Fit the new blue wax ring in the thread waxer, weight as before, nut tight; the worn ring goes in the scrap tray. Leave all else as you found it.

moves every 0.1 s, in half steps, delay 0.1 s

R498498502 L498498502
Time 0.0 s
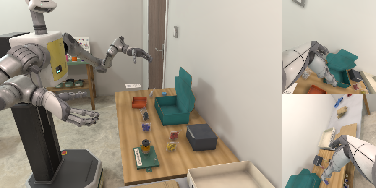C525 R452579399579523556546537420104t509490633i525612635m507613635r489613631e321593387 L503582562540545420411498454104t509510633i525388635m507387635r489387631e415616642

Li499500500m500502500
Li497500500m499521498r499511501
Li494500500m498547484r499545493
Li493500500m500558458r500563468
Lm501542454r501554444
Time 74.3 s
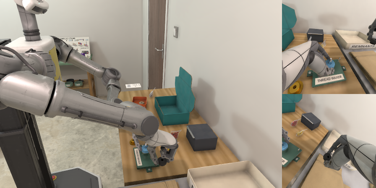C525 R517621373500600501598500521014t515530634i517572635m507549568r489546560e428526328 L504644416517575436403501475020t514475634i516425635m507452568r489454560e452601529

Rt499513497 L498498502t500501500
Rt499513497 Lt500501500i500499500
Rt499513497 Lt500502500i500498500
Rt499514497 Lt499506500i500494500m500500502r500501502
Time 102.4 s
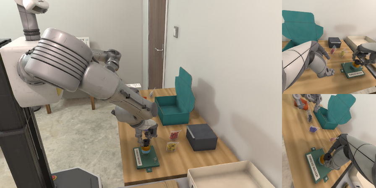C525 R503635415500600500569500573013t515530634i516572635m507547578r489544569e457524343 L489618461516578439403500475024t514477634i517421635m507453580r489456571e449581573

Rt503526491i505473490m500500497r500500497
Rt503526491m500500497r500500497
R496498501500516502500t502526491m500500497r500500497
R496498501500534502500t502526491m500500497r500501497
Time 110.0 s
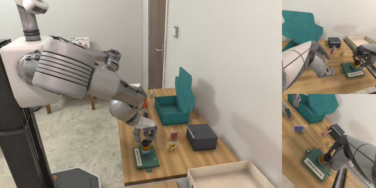C525 R503635415500600499587500549016t515528634i516575635m507547580r489543571e457527342 L489618460516578439403500475024t514477634i517421635m507453580r489456571e449581573

R495498503504452503500t500506498i501492498m500500499r500500499
R500496500502466500500t501517495i503482495m500500497r500500497
R506494499502486498500t502525491i505472490m500500496
R502496500502498498500t502526491r500500497
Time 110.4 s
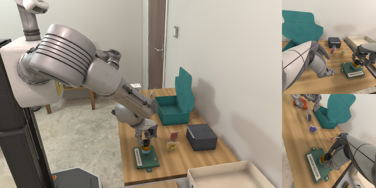C525 R503635415500600500569501573013t515531634i517573635m507547578r489543569e460521346 L489618461516578439403500475024t514477634i517421635m507453580r489456571e449581573

Rt502527490i503473490m500500497r500500497
Rt503527490m500500497r500500497
Rt503526491m500500497r500500497
R497498504500510502500t503526491m500500497r500501497
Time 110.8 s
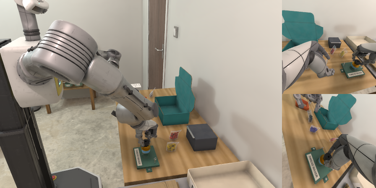C525 R503635415500600500568500573012t515531634i516572635m507547574r489544566e459521346 L489618460516578439403500475024t514477634i517421635m507453580r489456571e449581573

R498498502500524502500t503526491m500500497r500501497
R498496500500534500500t503526491i505475491m500500497r500501497
R500496500500538498500t502525491i504475491m500500497
R500496500500540498500t502525491m500501497r500501498
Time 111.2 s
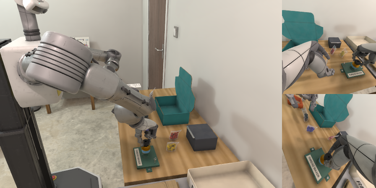C525 R503635415499600500580501560012t515531634i517572635m507547570r489545562e456527341 L489618460515578439403500475024t514477634i517421635m507453580r489456571e449581573

R500496500500538498500t502526491
R500498500498552500500t503526491m500501499r500502499
R500496500498580500500t502525491
R500496500498604500500t502525491
